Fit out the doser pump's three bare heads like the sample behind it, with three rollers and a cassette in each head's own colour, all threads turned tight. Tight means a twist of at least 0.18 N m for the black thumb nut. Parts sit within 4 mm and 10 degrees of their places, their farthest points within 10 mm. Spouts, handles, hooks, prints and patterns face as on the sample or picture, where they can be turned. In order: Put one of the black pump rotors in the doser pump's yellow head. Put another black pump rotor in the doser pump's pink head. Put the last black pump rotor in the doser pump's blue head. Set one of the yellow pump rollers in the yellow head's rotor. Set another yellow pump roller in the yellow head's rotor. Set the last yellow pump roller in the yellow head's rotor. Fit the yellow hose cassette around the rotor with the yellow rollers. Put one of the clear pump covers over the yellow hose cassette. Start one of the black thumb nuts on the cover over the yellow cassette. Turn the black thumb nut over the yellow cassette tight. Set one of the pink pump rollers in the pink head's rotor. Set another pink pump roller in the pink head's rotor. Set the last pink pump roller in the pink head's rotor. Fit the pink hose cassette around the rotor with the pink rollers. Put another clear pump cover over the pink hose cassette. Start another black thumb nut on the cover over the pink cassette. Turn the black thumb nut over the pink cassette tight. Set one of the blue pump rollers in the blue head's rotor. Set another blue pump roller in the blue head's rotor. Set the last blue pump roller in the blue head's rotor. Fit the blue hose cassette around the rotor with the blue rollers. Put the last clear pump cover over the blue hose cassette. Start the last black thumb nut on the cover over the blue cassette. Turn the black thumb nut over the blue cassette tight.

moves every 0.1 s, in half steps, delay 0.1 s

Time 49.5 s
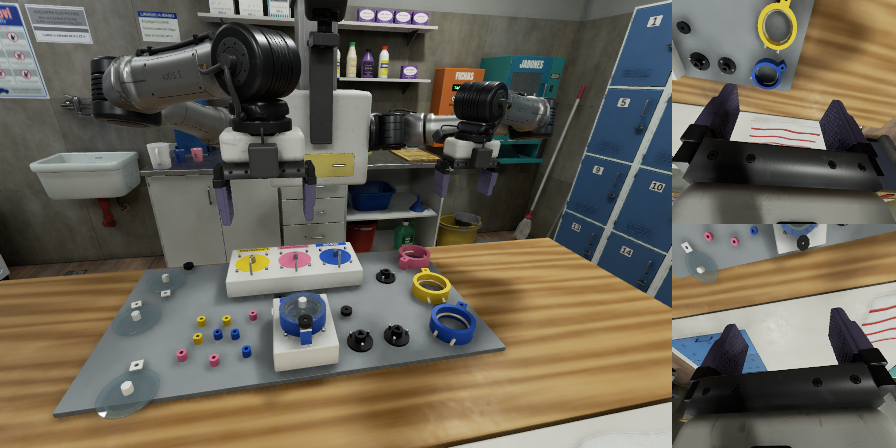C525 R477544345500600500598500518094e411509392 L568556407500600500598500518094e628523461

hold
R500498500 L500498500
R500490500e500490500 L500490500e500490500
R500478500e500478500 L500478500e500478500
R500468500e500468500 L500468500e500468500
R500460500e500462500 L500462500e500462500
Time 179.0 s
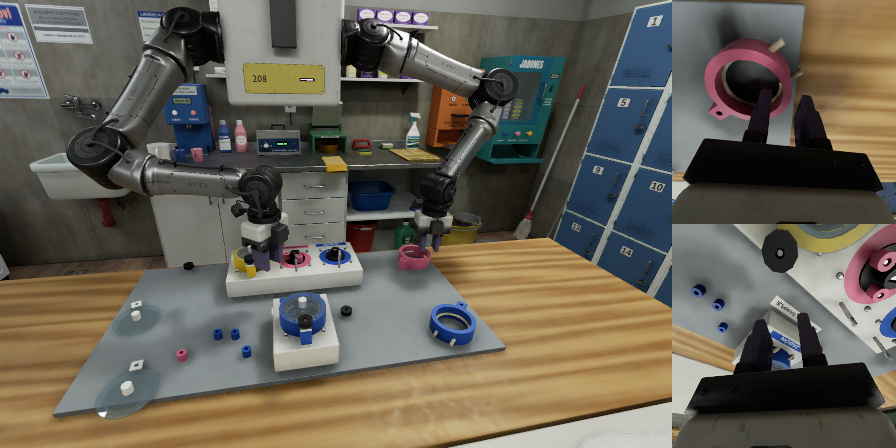C525 R458599392500600500547500588031e379539408 L570614450500600500600500502029e611508488

R431530410500490500500e467472490
R433532410498490500500
R433534410498490500500
R435536413500490500500
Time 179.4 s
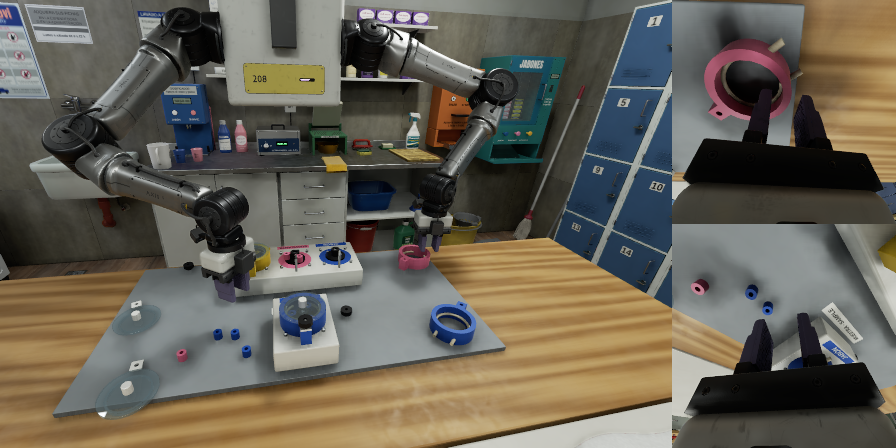C525 R444606373500600500540500592031e374534407 L570614450500600500600500502029e611508488

R436542415500490500500
R443546422500490500500
R459546448
R479540472498496502500
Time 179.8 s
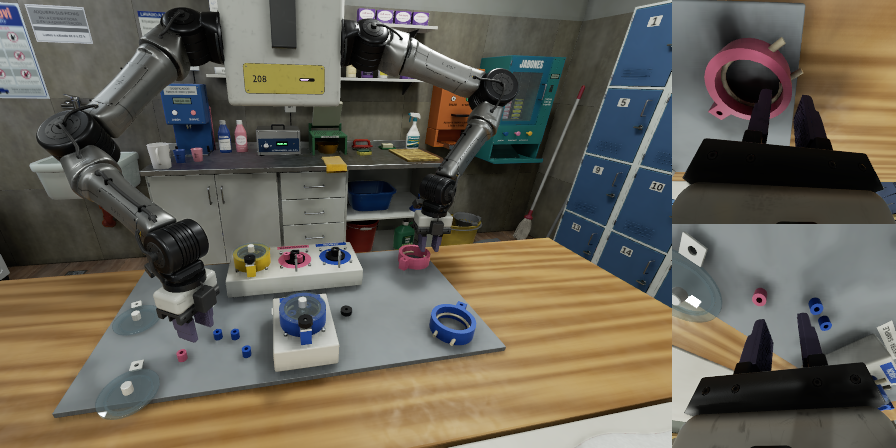C525 R433614359500600501534499594031e376534406 L570614450500600500600500502029e611508488

R494526491
hold
hold
hold
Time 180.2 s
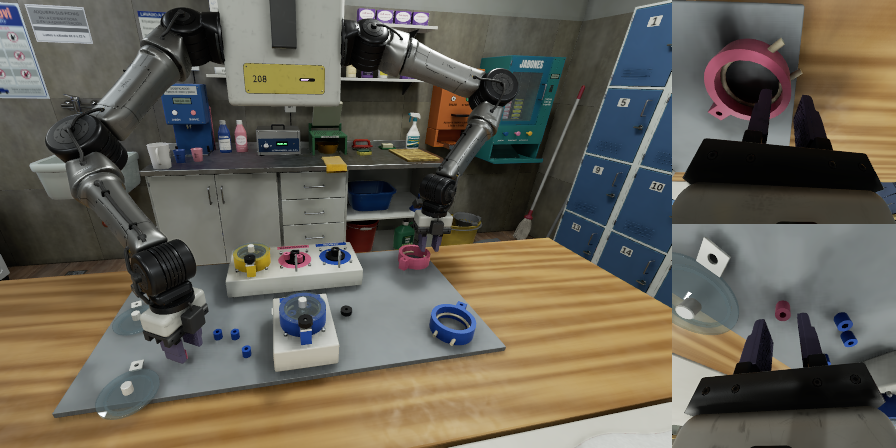C525 R431618356500600500533500594031e377535406 L570614450500600500600500502029e611508488

R502508500 L500508500
R504518501 L500518500
R504526501 L500524500
R502526502 L500524502
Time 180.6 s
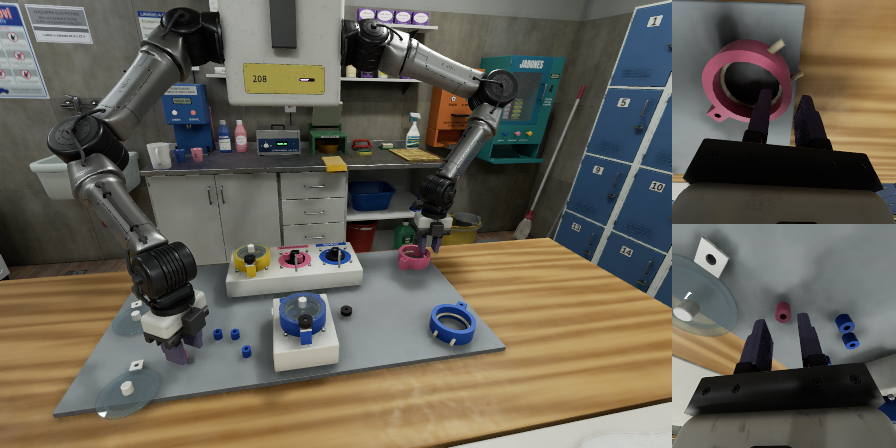C525 R432620356500600500533500594031e379536406 L570616450500600500600500502029e610510487

R500518502 L500516502
hold
hold
R500500498500500498469 L500500498500502500471
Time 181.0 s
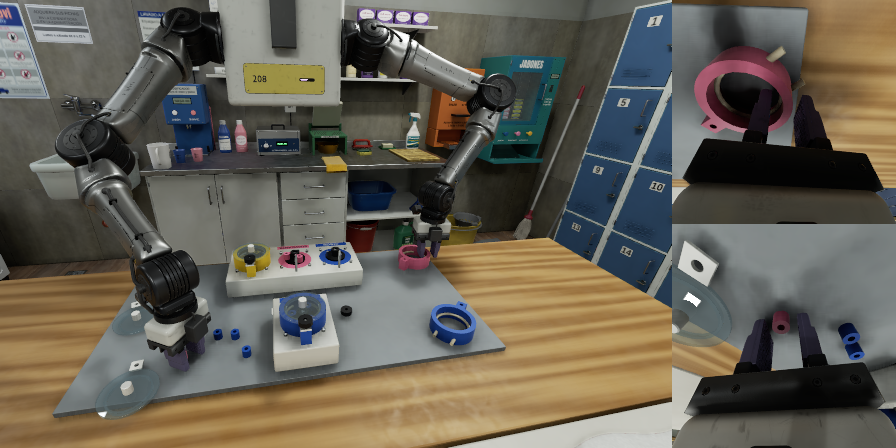C525 R432623357500600500533500594031e381537407 L570619450500600500600500502029e610511486

hold
L500500500500500500500
hold
hold
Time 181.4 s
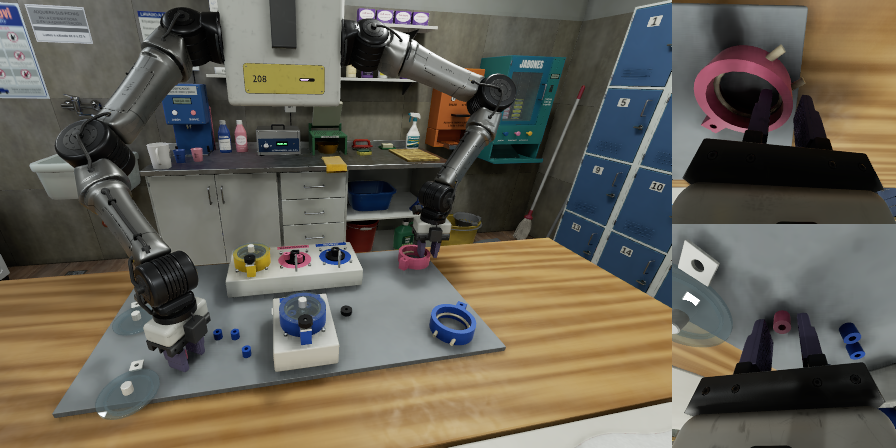C525 R432623356500600500533500594021e380538407 L570619450500600500600500501015e610511486

hold
R500500500
hold
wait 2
R502478502
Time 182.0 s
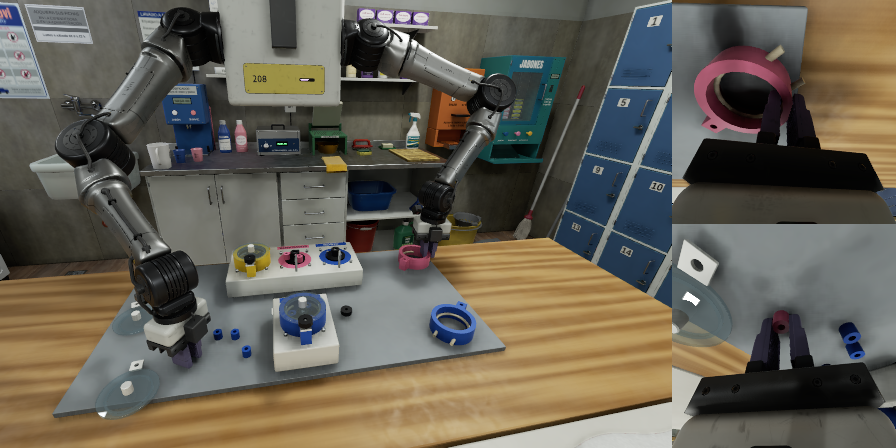C525 R432623356500600500533500594015e380538407 L570619450500600500600500501012e610511486

R505456507500496500500
R514436523500488502500e465470492
R526430545500478500500e463470493
R537434566500470500500e468474496
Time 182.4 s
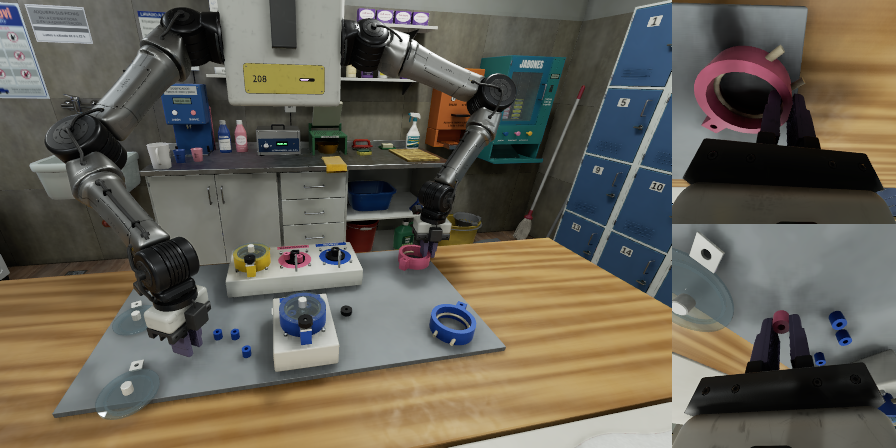C525 R435612361500600499526501597015e374533406 L570619450500600500600500502012e610511486

R543444577502464500500
R548454582502462500500
R548462582502462500500
R548468582500462500500
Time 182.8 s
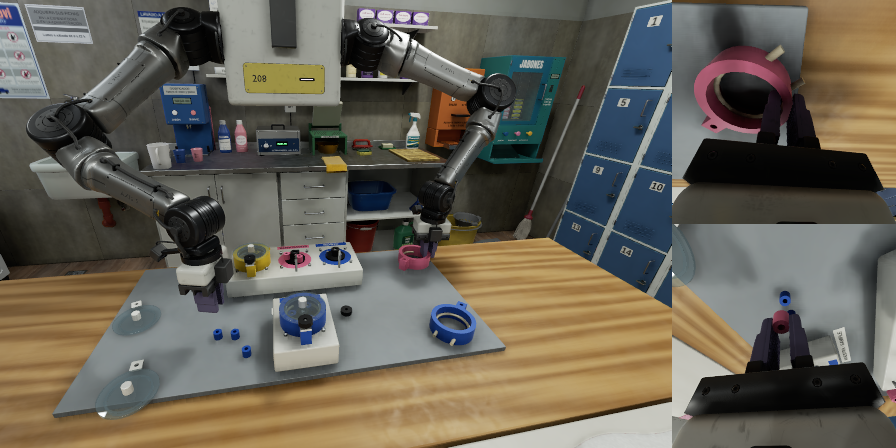C525 R444601378500600500500500600015e371530405 L570619450500600500600500501012e610511486

R548472582500462500500
R548476582502460500500
R548478582502462500500
R548482580500462500500
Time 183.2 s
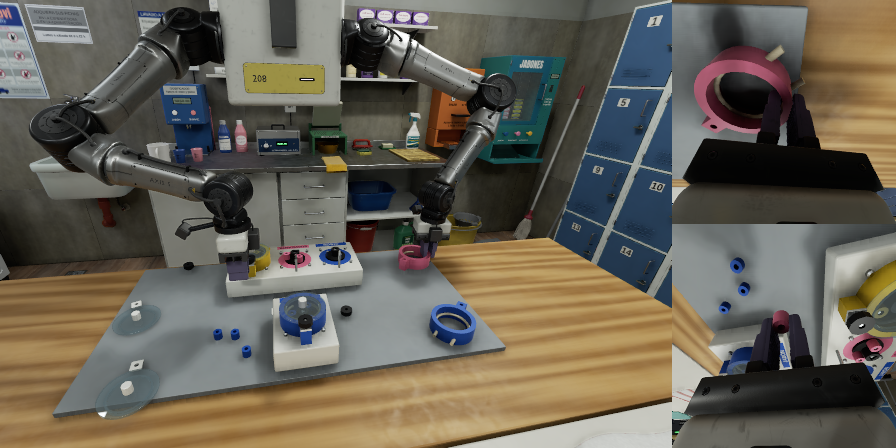C525 R452597393500600500475500597015e375531404 L570619450500600500600500502012e610511486

R548484580500462500500
R548488582500462500500
R548490580500462500500
R548494582502462500500e554512492
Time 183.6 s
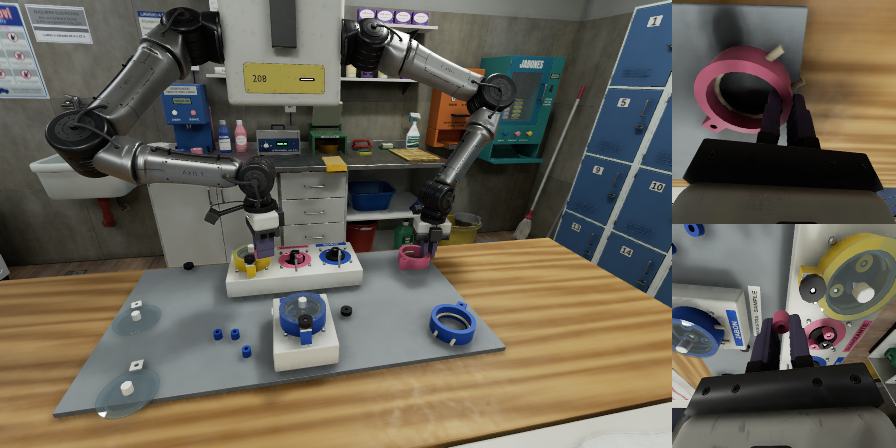C525 R464593411500600499447500585015e383534403 L570619450500600500600500502012e610511486

R546498582502462500500
R546504580500462500500
R546510580500462500500
R542524571500466500500
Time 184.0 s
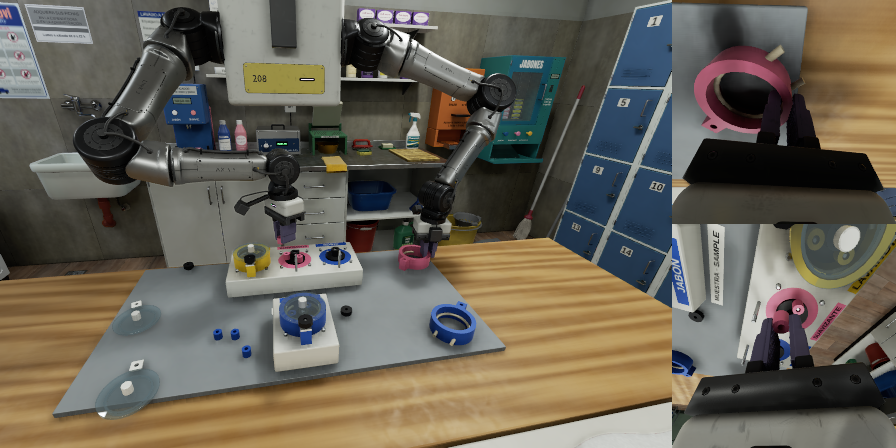C525 R472594426500600500428500570015e396538403 L570619450500600500600500502012e610511486

R532536557500474500500
R519540532500484498500
R508534514
R500520502
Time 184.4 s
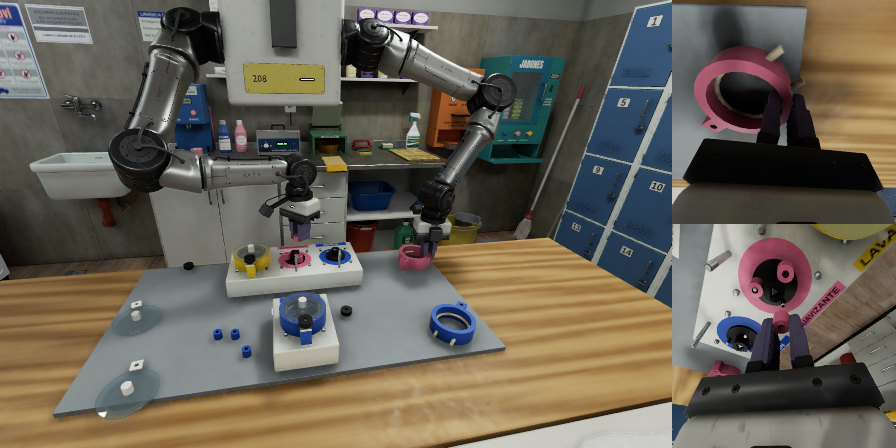C525 R478600436500600500418500557015e403542406 L570619450500600500600500502012e610511486

hold
hold
hold
hold
R500504500
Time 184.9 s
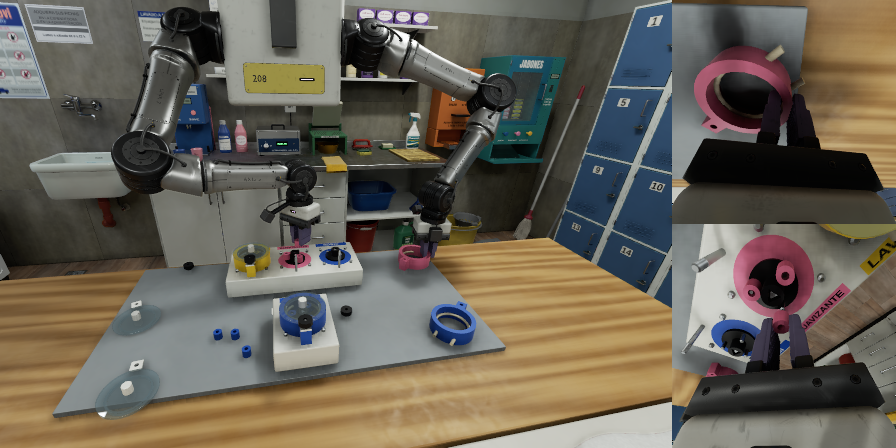C525 R478602436501600500418501557015e403542406 L570619450500600500600500501012e610511486

R500510500
R500514502
R500514500
R500516500
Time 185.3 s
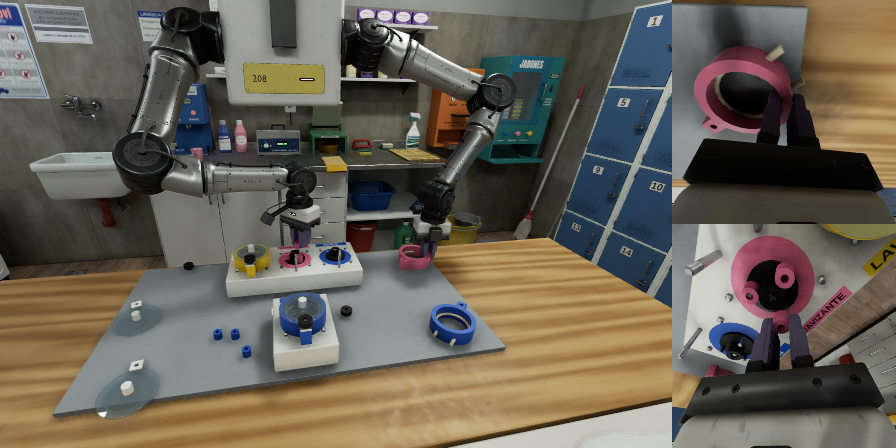C525 R478605436500600500418500557015e403543407 L570619450500600500600500502012e610511486

R502518500
R502520502
R500522500
R498514500
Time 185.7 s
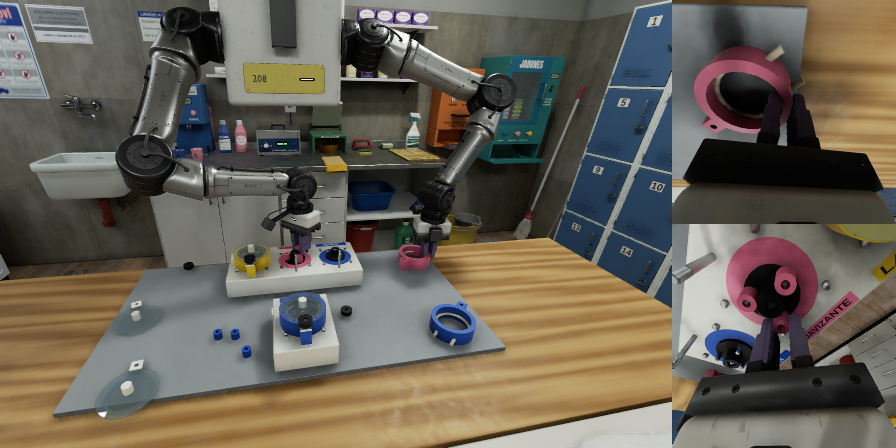C525 R478609436500600500418500557015e403545408 L570619450500600500600500501012e610511486

hold
hold
R500500500500500502510
R500500500500500502509
hold
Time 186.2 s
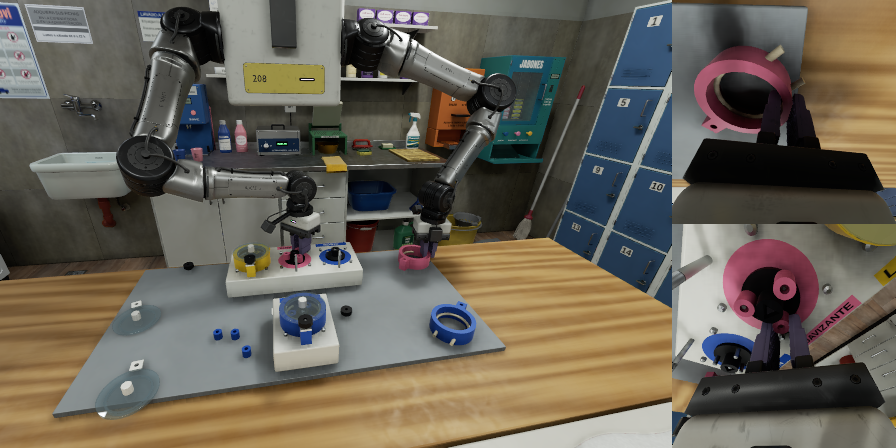C525 R478609436500600500418500557015e403545409 L570619450500600500600500502012e610511486

hold
hold
hold
R498490500 L498490500
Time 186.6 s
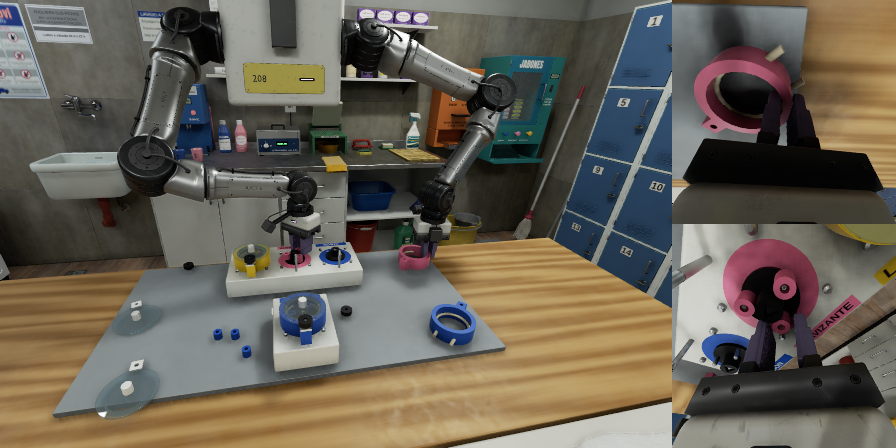C525 R478609436500600500418500557025e403545409 L570619450500600500600500502012e610511486

R496470497500502500500 L496470499
R488452490500508500500 L480450496500494500500
R473446479500518500500 L457436492500486500500
R453452469500528500506 L431434489500478500500
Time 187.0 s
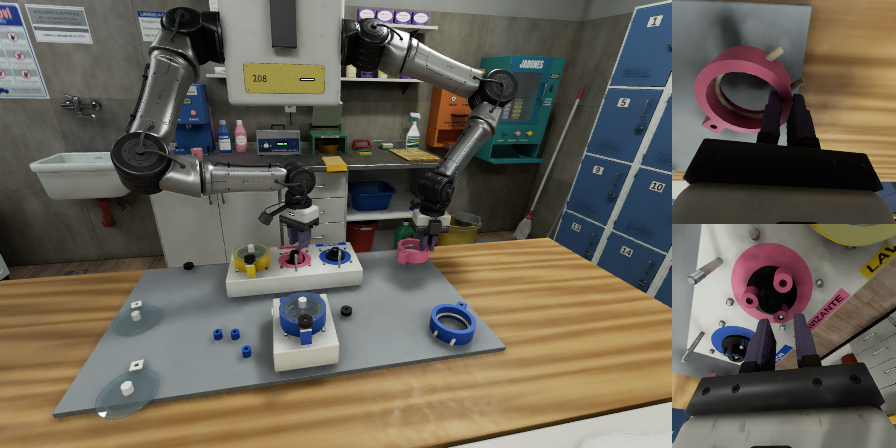C525 R476601434500600500421500562024e400542406 L566610449500600500600500506012e611508488

R442466463500536500500 L413440486500474500500
R438478460502538500500 L405448487500472500500
R439486458502538500500 L401452486500470502500e480532452
R439490458500538500500 L399456484500470502500
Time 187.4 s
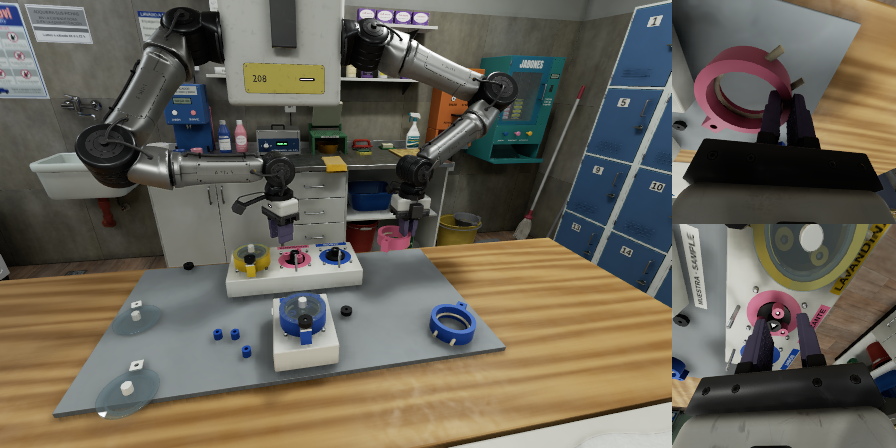C525 R463595426500600501440500580030e384538406 L547598446500600500597500526012e609512482

R439494458500540500500 L397460483500470500500
R437498458500540500500 L395466485502470500500
R437500458500538500500e434476514 L395468485500468500500
R439502458500538500500 L395470485500468500500
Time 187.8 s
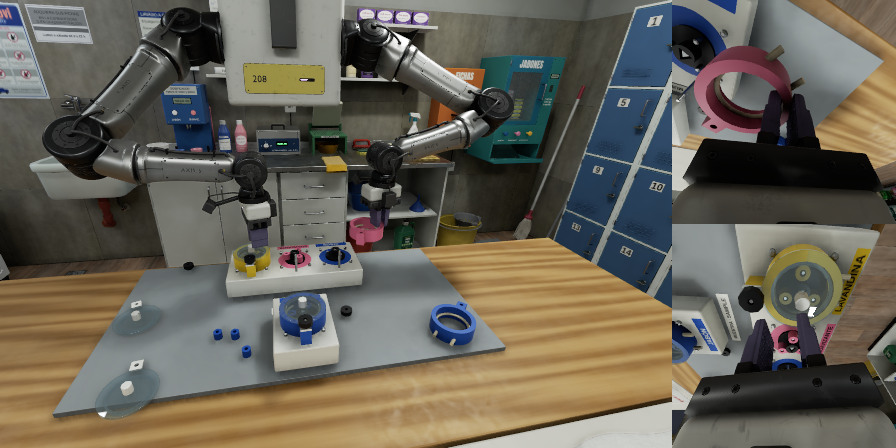C525 R449594416500600500468500595030e370534409 L523589443500600500587500549012e600523469

R439504458500538500500 L393472484500468500500e428562428
R438506460500538502500 L393476484500468500500e420560428
R439506458500538502500 L391480484500468500500e410562435
R439508458500540500500 L391486484500466502500e403562444
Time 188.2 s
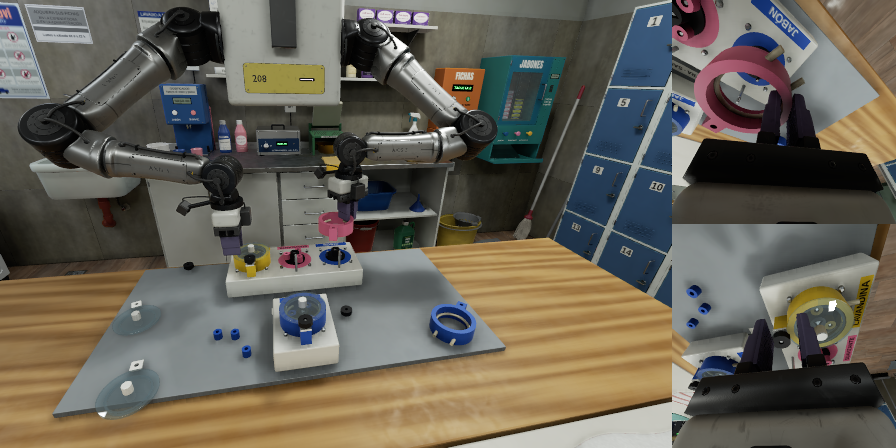C525 R436595408500600500496500600030e358530413 L500585440500600500574499568012e584536454

R437510458500540500500 L391492484500466502500e397558451
R439510458500538500500 L401506484500470500500e403550464
R440512459500538500500 L421522488500476500500
R438514460498538500500 L448532493500484500500
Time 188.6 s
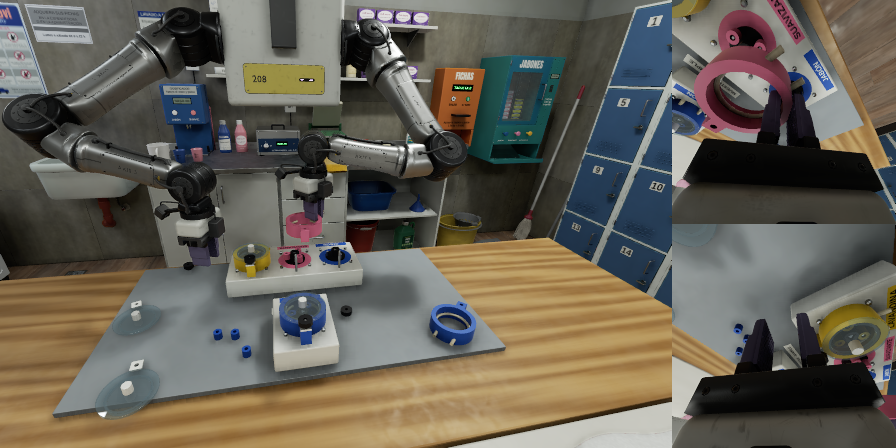C525 R424597400500600501521499598030e349526418 L483586437500600500560500580012e564547447

R438516460498538500500 L476534498
R439518458500538500500 L492526499498498502500
R439520456500540500500
R439524458500540500500 L502504500
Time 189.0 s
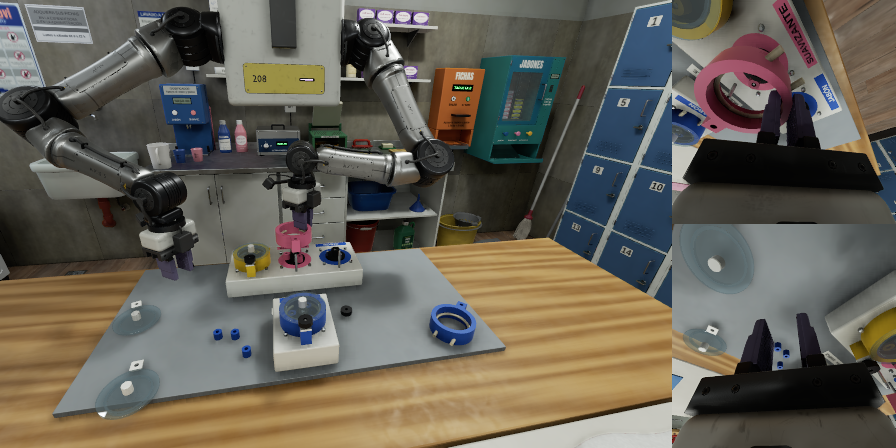C525 R412601391500600500547500588030e343523423 L480591436500600500557500582012e561550448

R438526460500538500500
R440534461500538500500
R442542461500538500500
R453546467500530502500
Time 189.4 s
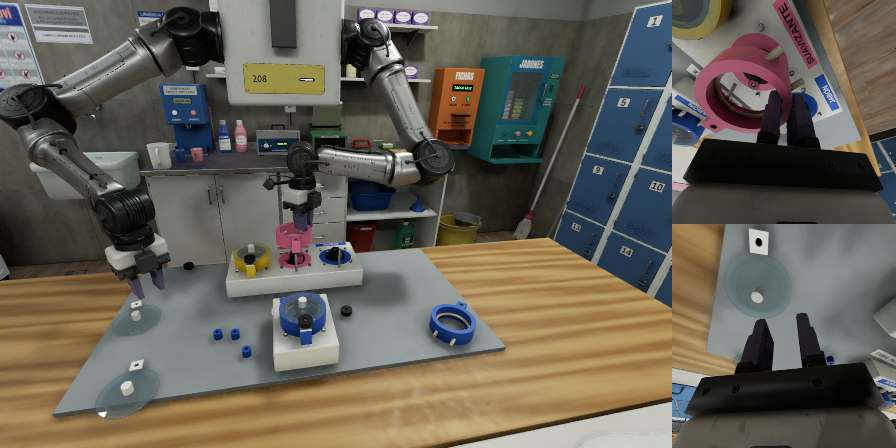C525 R399608383500600501570499572030e341523425 L480591436500600500557500582012e561550448

R471546480500518502500
R488534490498508500500
R496518497
hold
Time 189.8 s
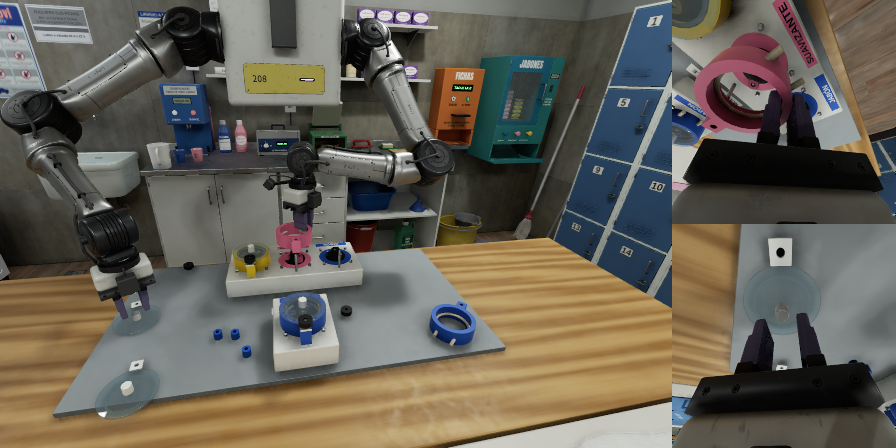C525 R395615380500600500576500565030e342526426 L480591436500600500557500582012e561550448

R500500500
hold
R500504502 L500502500
R498512500 L500506500500502500500
R500520500e507504493 L500512500500504500500
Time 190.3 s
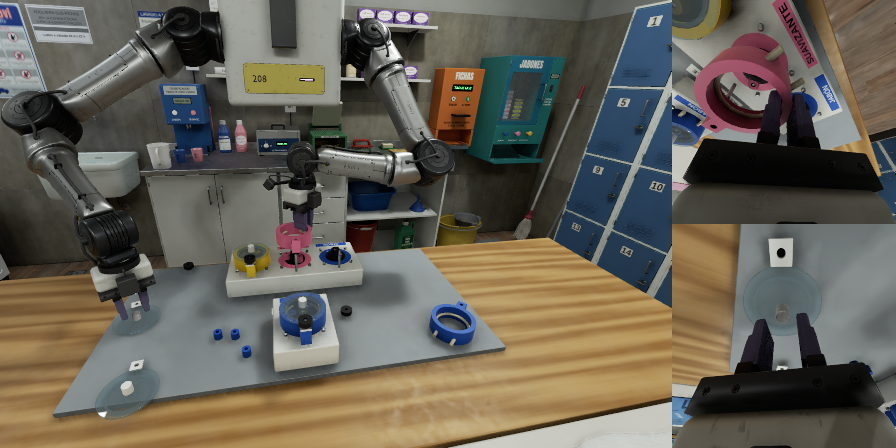C525 R395616380500600500575500566030e343526426 L480592436500600500557500582012e561550448

R500522500 L502514500
R500520500 L502514500
R500520502 L500514500
R500514500 L500516500
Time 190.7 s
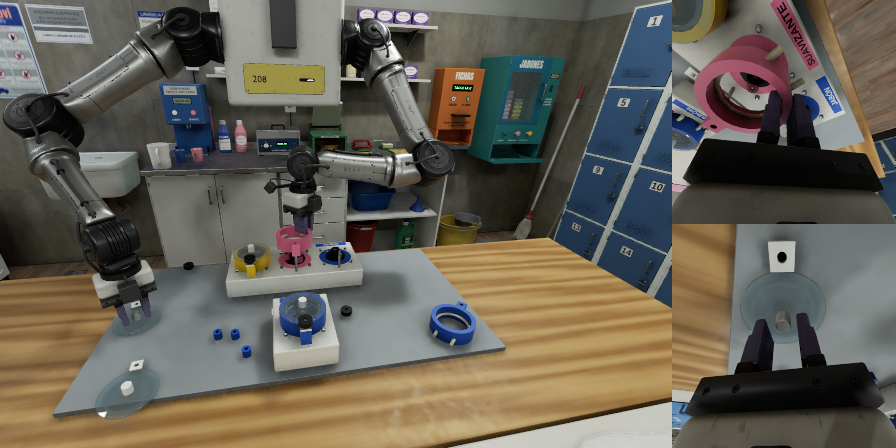C525 R395620380500600500576500566030e344528425 L480594436500600500558500581012e561551449

R500506498 L500518498
L500514498
R500500500 L500508500
hold
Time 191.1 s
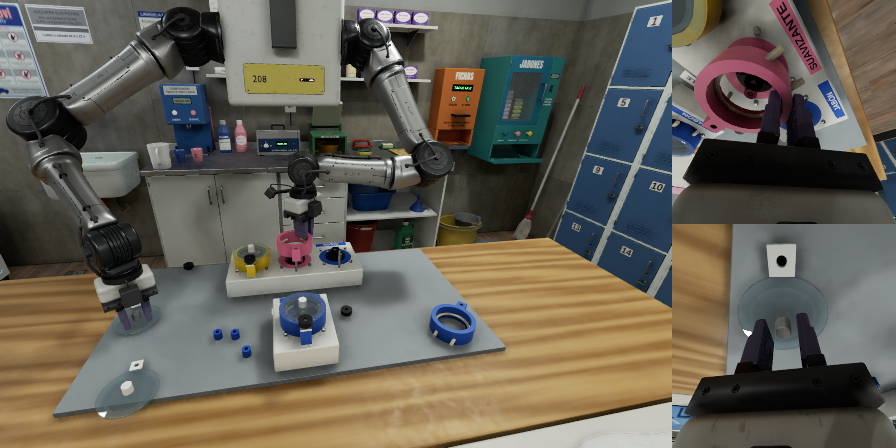C525 R395622380500600500575500566030e345528425 L480598436500600500558500581012e561551450

hold
R500500500500500500470
hold
hold
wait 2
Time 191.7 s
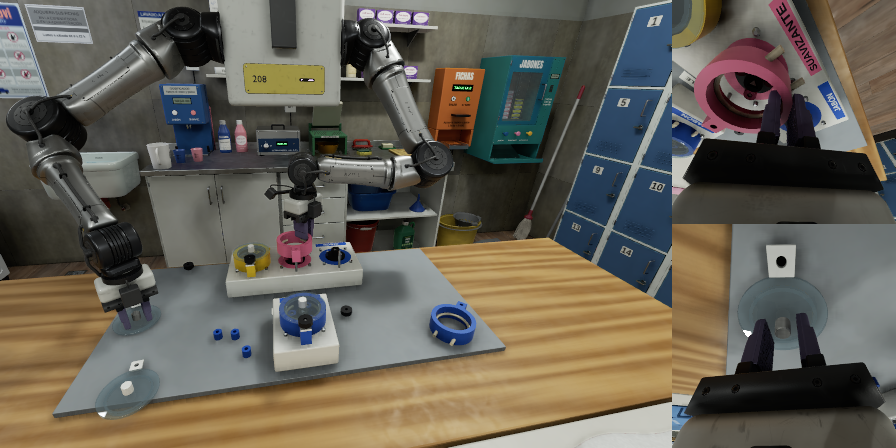C525 R395622380500600500575500566020e345528425 L480598436500600500558500581012e561551450

hold
hold
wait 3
L498510500
L500520500e498500500
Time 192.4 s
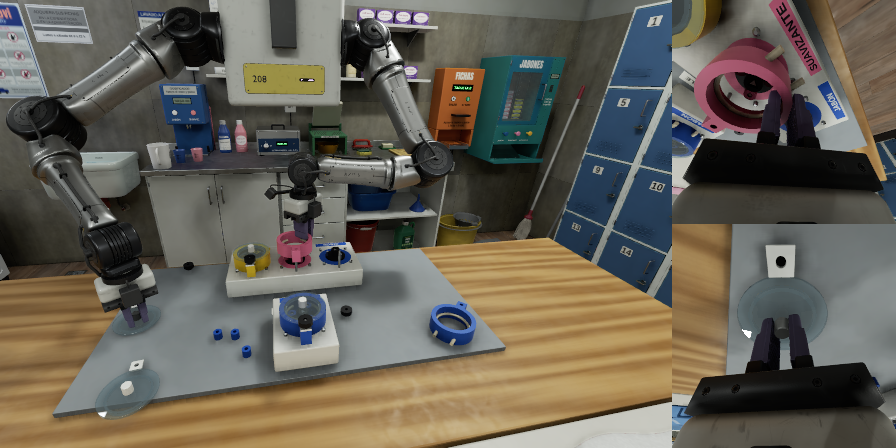C525 R395622380500600500575500566015e345528425 L480599436500600500558500581012e561551450

L500524500
L500522500
L500520500
L500518500
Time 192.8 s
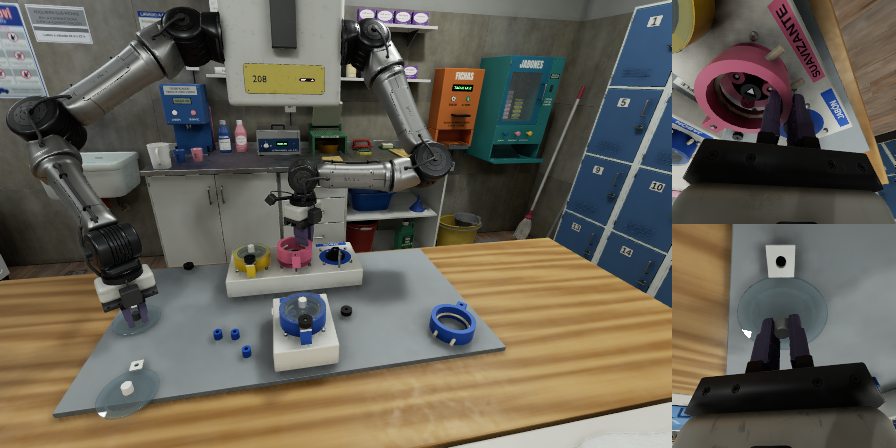C525 R395622380500600500575500566015e345528425 L480603436500600500558500581012e560552451

L500516500
L500514500
L500508500
hold
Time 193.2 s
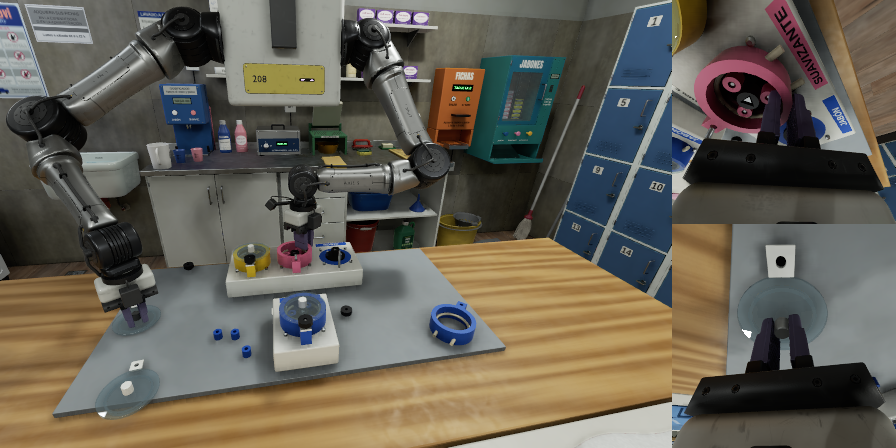C525 R395622380500600500575500566015e345528425 L480606436500600500558500581012e560553452

hold
L500502500500500500510
hold
hold
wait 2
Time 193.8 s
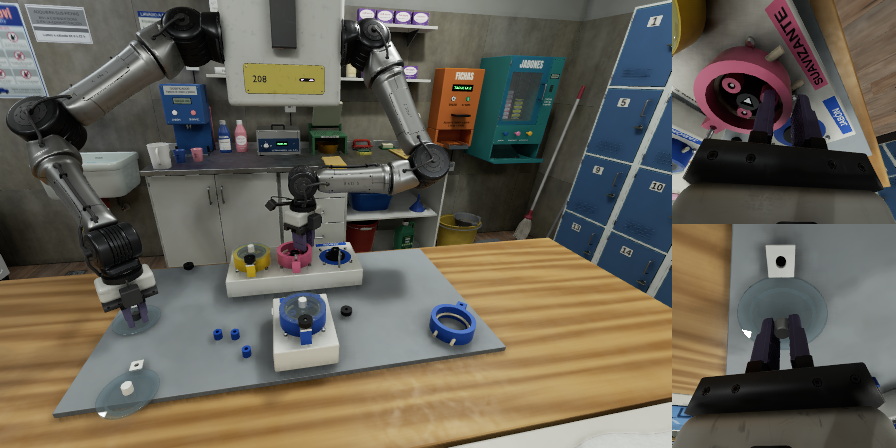C525 R395622380500600500575500566015e345528425 L480606436500600500558500581022e560553452

hold
R502488500500498500500 L502490498
R504466503500496500500 L504474499
R513446506500488500500 L521464498500502500528
R526440515502474500500 L545464498500506500500e545472498
R536446523502464500500 L578472498500510498500e570458507
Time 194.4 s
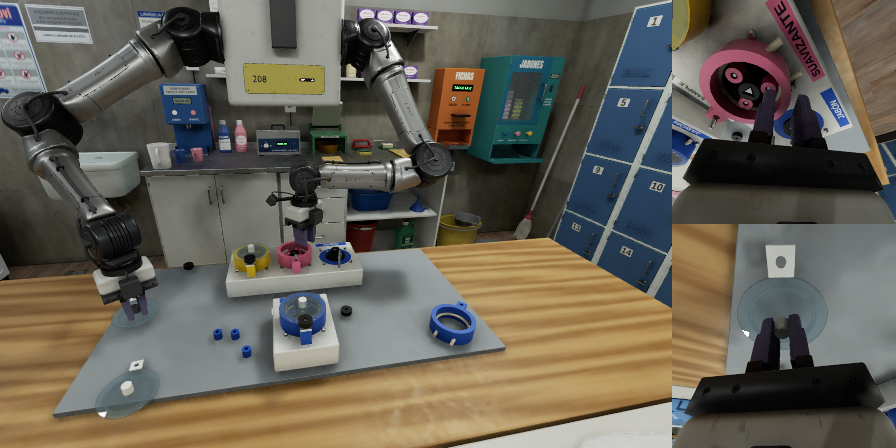C525 R397612382500600500569500573015e342524425 L484600436500600500560501580022e565550451

R542456526500460500500 L600478500500512498500e588450520
R542466526500460500500 L608482499500512500500e595444534
R540472526500460500500 L610486498502512500500e594438540
R540474526500460500500 L613488496500512500500e589434545
